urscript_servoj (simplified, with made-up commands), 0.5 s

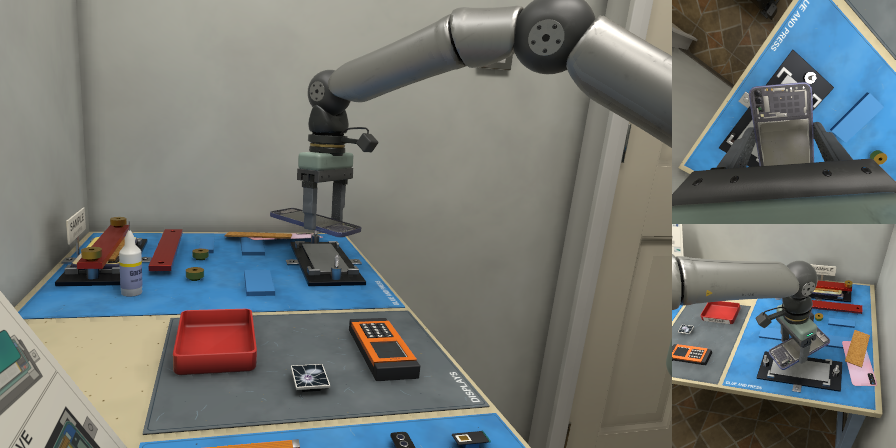R joints 34 54 -16 57 16 72 -3, 543 -444 91, 0 4 -100, 72 69 3, 76. Torso joints 463. Base. Camera 729 413 299, -23 -94 -24, -97 22 6
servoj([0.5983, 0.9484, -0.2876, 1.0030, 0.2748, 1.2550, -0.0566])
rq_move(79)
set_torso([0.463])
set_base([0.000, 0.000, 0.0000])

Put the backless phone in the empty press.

servoj([0.5701, 0.9960, -0.3796, 1.0359, 0.3891, 1.2286, 0.4544])
rq_move(96)
set_base([0.000, 0.000, 0.0001])
